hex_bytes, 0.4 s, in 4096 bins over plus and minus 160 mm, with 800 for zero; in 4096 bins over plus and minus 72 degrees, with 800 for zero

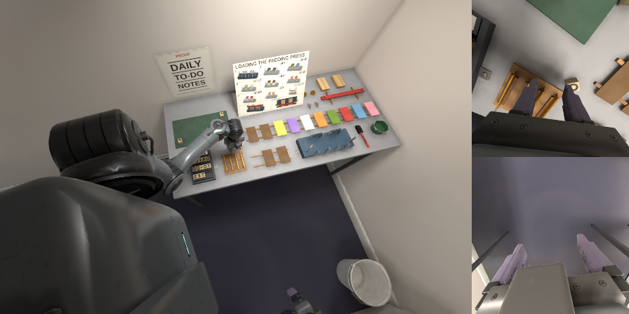R 219 783 -265, 0 100 0, 41 0 -91, 94. L -8 902 407, -1 100 1, 81 0 59, 46. Base. Head 66 69. Camera 1754, 0 93 36, 100 0 0

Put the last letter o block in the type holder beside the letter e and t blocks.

8008008008008008000008249ED8088027EA5D3837800800800800800
